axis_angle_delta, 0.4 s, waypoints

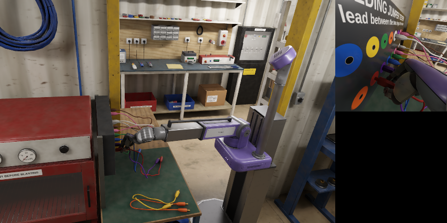R 850 75 288, 52 -2 -86, 5 -100 5, 15, tips 15 31 122, 23 62 123, 6 59 122, -8 29 64, -17 31 56. Base. Camera 988 1286 1157, -28 -85 -45, -96 28 8

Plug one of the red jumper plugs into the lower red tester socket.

position: 0.5 0.0 0.2; gripper: 0.0; thumb: 0.3 2.9 -1.3; index: -0.1 -1.3 -0.4; middle: -0.1 -1.3 -0.7; ring: 0.0 0.0 -0.1; little: 0.1 0.0 0.1
base: 0.0 0.0 0.0
